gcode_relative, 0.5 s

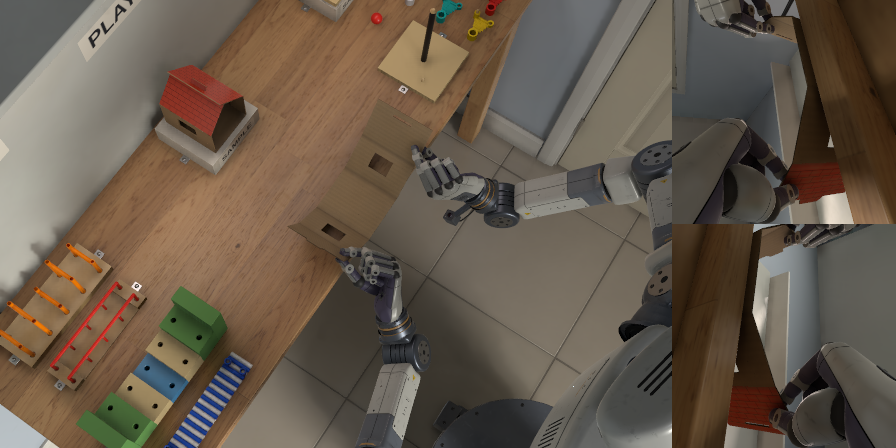R 556 -327 70, 87 -25 42, -1 85 53, 0, tips 15 40 124, 17 52 125, 6 44 63, -10 42 56, -22 42 51. L 551 -79 73, 85 23 47, -3 91 -41, 0, tips 15 -41 124, 17 -52 125, 6 -45 63, -10 -41 57, -22 -42 51. Base. Camera 306 327 1551, 19 -29 -94, -82 -57 1

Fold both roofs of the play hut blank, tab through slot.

T1 G91 G1 X14.7 Y23.9 Z17.2 A-12.8 B-3.1 C7.9 S0.0
T1 M100 (ring) 0.4 1.7 -1.0
T2 G91 G1 X15.7 Y-29.2 Z18.3 A17.5 B-1.2 C-8.2 S0.0
